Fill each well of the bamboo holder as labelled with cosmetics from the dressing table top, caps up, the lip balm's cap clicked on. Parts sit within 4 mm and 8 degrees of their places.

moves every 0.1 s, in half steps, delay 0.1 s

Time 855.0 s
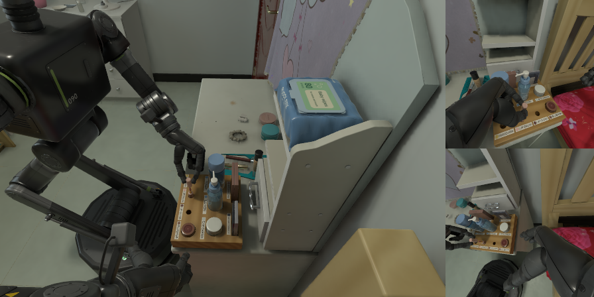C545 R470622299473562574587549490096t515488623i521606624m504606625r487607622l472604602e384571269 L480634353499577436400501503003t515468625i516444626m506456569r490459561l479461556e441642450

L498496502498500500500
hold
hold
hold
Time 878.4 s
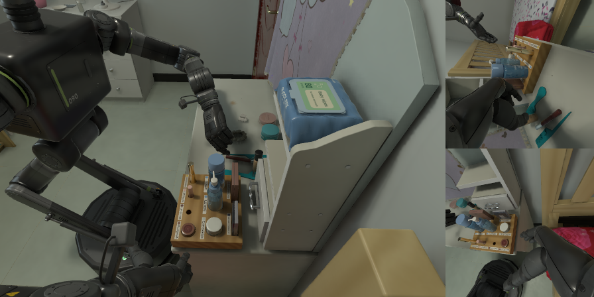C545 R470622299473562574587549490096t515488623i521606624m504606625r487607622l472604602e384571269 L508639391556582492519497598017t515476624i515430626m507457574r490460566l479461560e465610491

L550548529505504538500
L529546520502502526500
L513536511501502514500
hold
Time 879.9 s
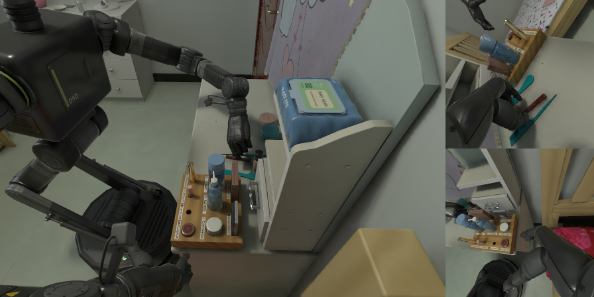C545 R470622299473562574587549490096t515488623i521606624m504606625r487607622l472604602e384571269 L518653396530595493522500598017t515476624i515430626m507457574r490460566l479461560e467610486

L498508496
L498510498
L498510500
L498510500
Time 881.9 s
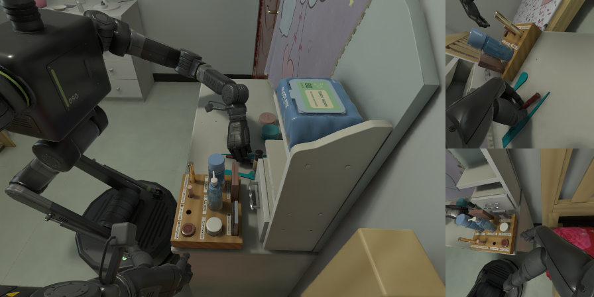C545 R470622299473562574587549490096t515488623i521606624m504606625r487607622l472604602e384571269 L518659397530595493522500598002t515467625i516443626m507457573r490460565l479461558e466612485

L480466505499500490500
L456456507497498478500
L432454507496496468500
L418456501495496462500
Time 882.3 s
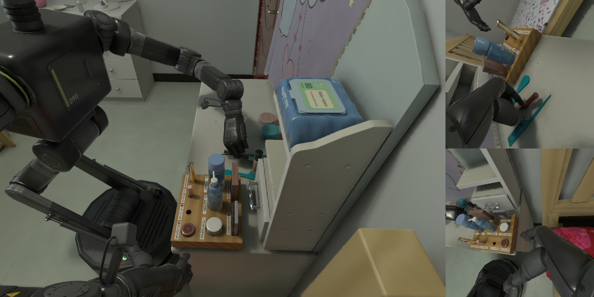C545 R470622299473562574587549490096t515488623i521606624m504606625r487607622l472604602e384571269 L514653397537593493522499598002t515467625i516443626m507457571r490459563l478461557e464611490

L415458494493496458500
L417462484493496458500
L420464477493496458500
L424466471493496456500
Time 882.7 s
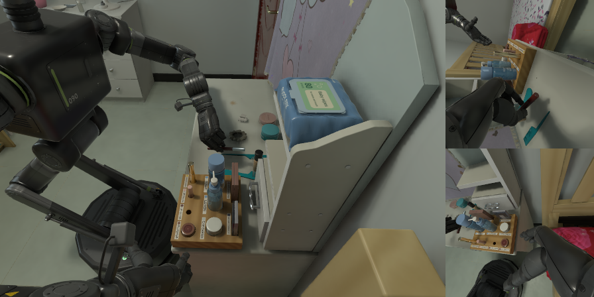C545 R470622299473562574587549490096t515488623i521606624m504606625r487607622l472604602e384571269 L497644395564576491518497598002t515467625i516443626m507457571r490459563l478461556e456617498

L428468467495496456500
L431472463495496456500
L433474458493496456500
L437476452493496456500
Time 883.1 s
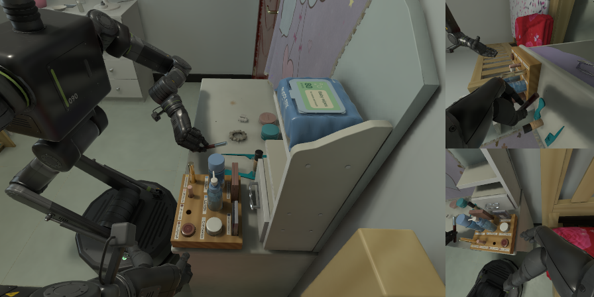C545 R470622299473562574587549490096t515488623i521606624m504606625r487607622l472604602e384571269 L485638389582557490515496599002t515467625i516443626m507457571r490459563l478461556e452626492

L440476446495496456500e465558426
L446480437495494456500e467552420
L451484431493494456500
L457486423493496456500
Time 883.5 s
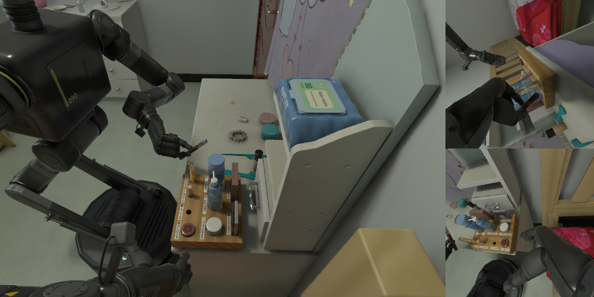C545 R470621299473562574587549490096t515488623i521606624m504606625r487607622l472604602e384571269 L473632378595530491511496599002t515467625i516443626m507457571r490459563l478461556e445638479

L462488418495496456500
L474492412495496456500e480518411
L486498409493496458500e490506412
L504504406493498462500
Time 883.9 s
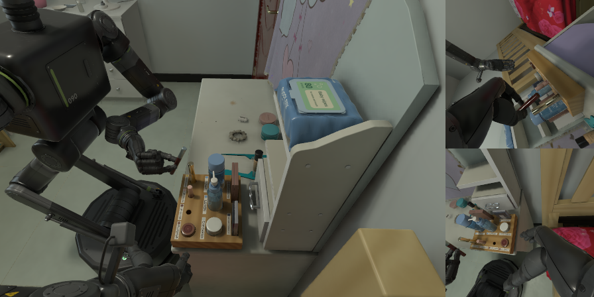C545 R470622299473562574587549490096t515488623i521606624m504606625r487607622l472604602e384571269 L466629361600501494506498600002t515467625i516443626m507457571r490459563l478461556e438645461

L520510410496498466500
L539520421496498470500
L548528439496498476500
L544532465497500484500
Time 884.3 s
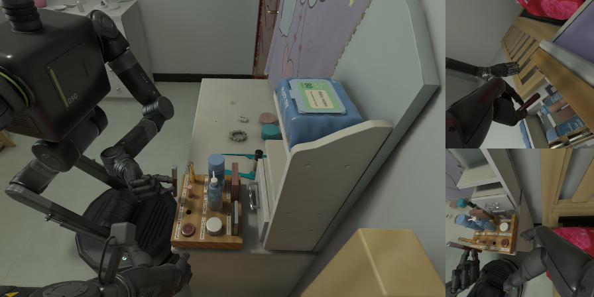C545 R470622299473562574587549490096t515488623i521606624m504606625r487607622l472604602e384571269 L469631343597476497503500600002t515467625i516443626m507457571r490459563l478461556e438643445

L527528486499502492500
L512518499
L504506502500500500500
hold
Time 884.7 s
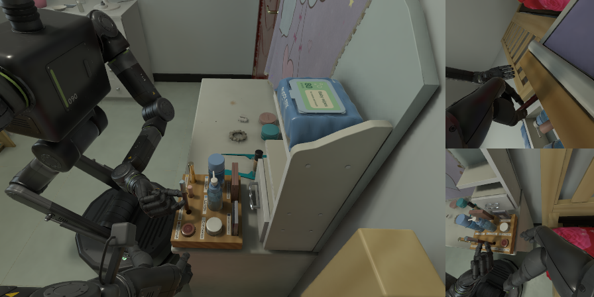C545 R470622299473562574587549490096t515488623i521606624m504606625r487607622l472604602e384571269 L475636338595469497503501600002t515467625i516443626m507457571r490459563l478461556e439641441

hold
hold
hold
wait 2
L500502502496500498500
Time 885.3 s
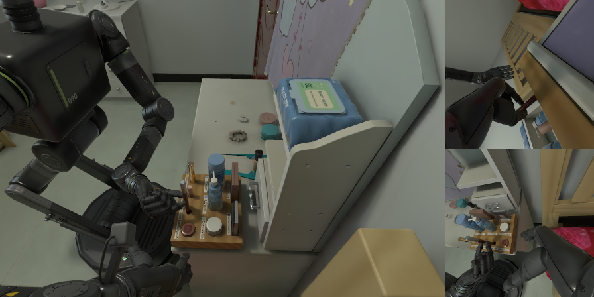C545 R470622299473562574587549490096t515488623i521606624m504606625r487607622l472604602e384571269 L475636338595469497503501600002t515467625i516443626m507457571r490459563l478461556e439641441

L502508502494500496500
L502510502494500496500
L502510502494500498500
L500506502
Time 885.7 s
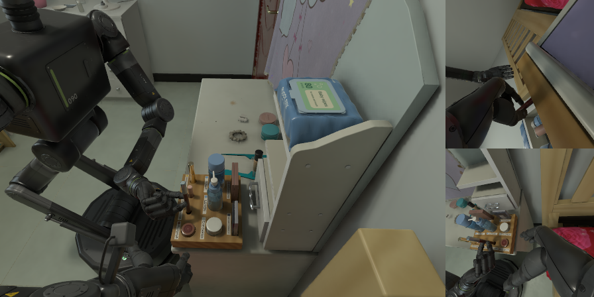C545 R470622299473562574587549490096t515488623i521606624m504606625r487607622l472604602e384571269 L476638338594467499503505600002t515467625i516443626m507457571r490459563l478461556e439641440

L500506502
L498506502
L498506502
L500506502
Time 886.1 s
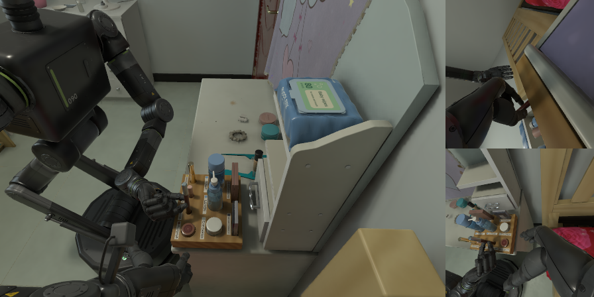C545 R470622299473562574587549490096t515488623i521606624m504606625r487607622l472604602e384571269 L476640338594467499503505600002t515467625i516443626m507457571r490459563l478461556e438642440

L500508502
L500510502500500502500
L498508502500500506500
L498506502501500512500e500500500
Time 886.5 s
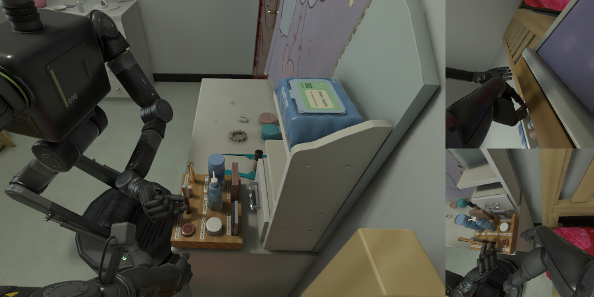C545 R470622299473562574587549490096t515488623i521606624m504606625r487607622l472604602e384571269 L476642338595468499503505600002t515467625i516443626m507457571r490459563l478461556e438642439

L498506502501502518500
L498506502501502520500
L500508502499502522500
L498508502499500522500
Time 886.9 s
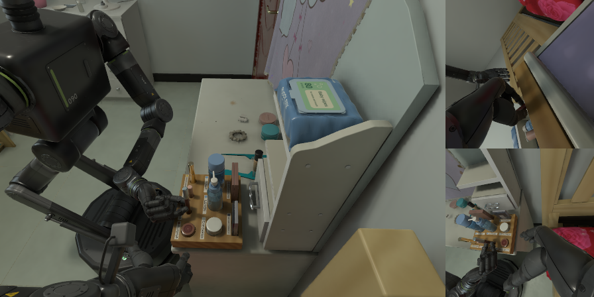C545 R470622299473562574587549490096t515488623i521606624m504606625r487607622l472604602e384571269 L476644338598480498503505600002t515467625i516443626m507457571r490459563l478461556e438642440

L498508502499500520500
L498506502501500520500
L500504502501502518500
L500502502501502512500
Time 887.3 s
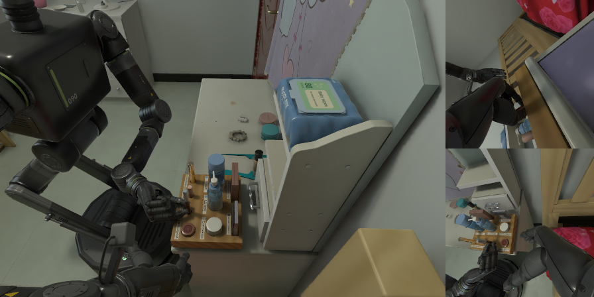C545 R470622299473562574587549490096t515488623i521606624m504606625r487607622l472604602e384571269 L476646338600494497503505600002t515467625i516443626m507457571r490459563l478461556e436643441

hold
hold
Lt501497499i500502499
Lt500498500i500501500
Lt500501500i500500501
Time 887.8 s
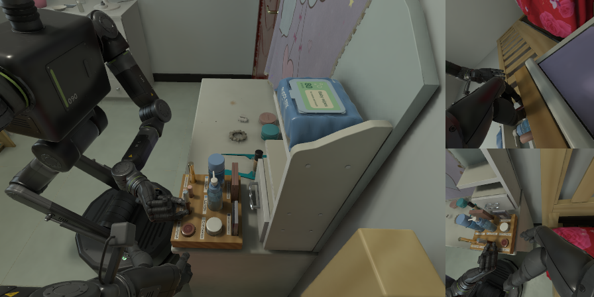C545 R470622299473562574587549490096t515488623i521606624m504606625r487607622l472604602e384571269 L476647338600497497504505600002t515467625i516443626m507457571r490459563l478461556e436644442

Li500499500
Lt500502500i500499499
Lt500503500i500498499
Lt500504500i499496500
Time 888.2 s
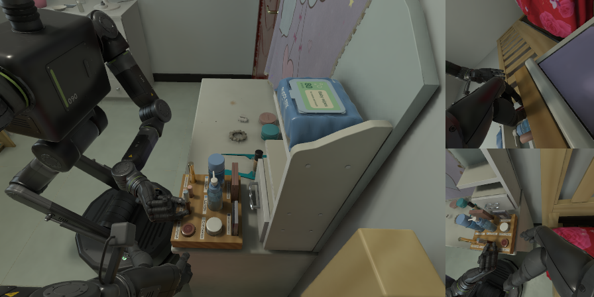C545 R470622299473562574587549490096t515488623i521606624m504606625r487607622l472604602e384571269 L476647338600497497503505600004t515468625i516442625m507457571r490459563l478461556e436644442

Lt500507500i499490500m500500502r500500501l500500501
Lt500504500i499492500r500500502l500500502
Lm500500502
Lm499500502r500500502l501500502
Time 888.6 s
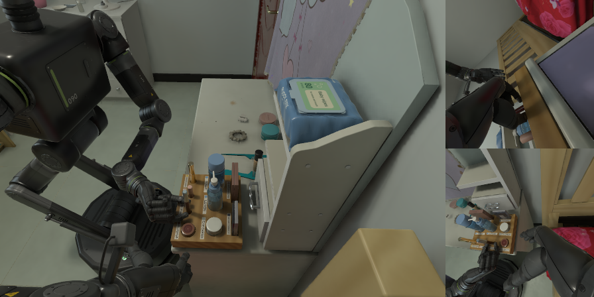C545 R470622299473562574587549490096t515488623i521606624m504606625r487607622l472604602e384571269 L476647338600497497503505600014t515474625i515433625m507457573r490459565l478461559e436644442

hold
Lr500501501
hold
L498496502
L490490503
L480482503500502502500
L462472507500510502500
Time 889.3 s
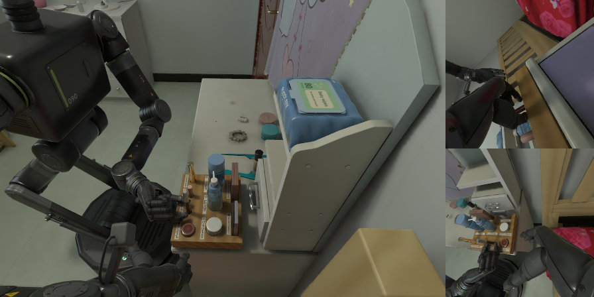C545 R470622299473562574587549490096t515488623i521606624m504606625r487607622l472604602e384571269 L475646338600497497503505600015t515474625i515433626m506457574r490460566l479461559e436644442

L444466508500520500500
L430464509498526498500e512500531
L422468509498530500500
L430474509500526500500
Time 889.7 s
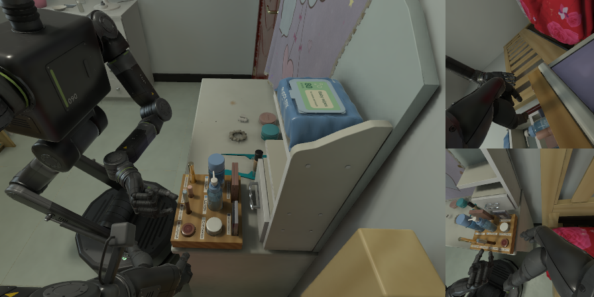C545 R470622299473562574587549490096t515488623i521606624m504606625r487607622l472604602e384571269 L465641338599498485515505599015t515474625i515433626m506457574r490460566l479461559e436644446

L444484506500518500500
L468490504500510498500
L486494503
hold
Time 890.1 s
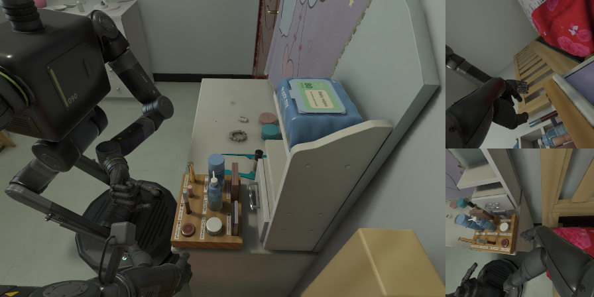C545 R470621299473562574587549490096t515488623i521606624m504606625r487607622l472604602e384571269 L454637339596498472528505596015t515474625i515433626m506457574r490460566l479461559e437645450

hold
hold
hold
hold
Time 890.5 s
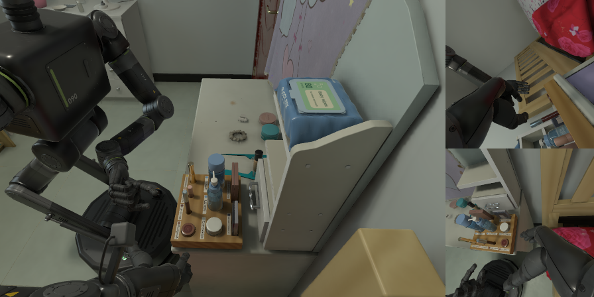C545 R470622299473562574587549490096t515488623i521606624m504606625r487607622l472604602e384571269 L453637339596497471529505596015t515474625i515433626m506457574r490460566l479461559e437645450

hold
hold
hold
hold
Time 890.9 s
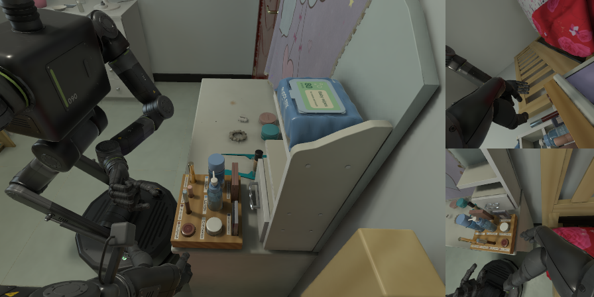C545 R470622299473562574587549490096t515488623i521606624m504606625r487607622l472604602e384571269 L454637339596497471529505596015t515474625i515433626m506457574r490460566l479461559e437645450

done
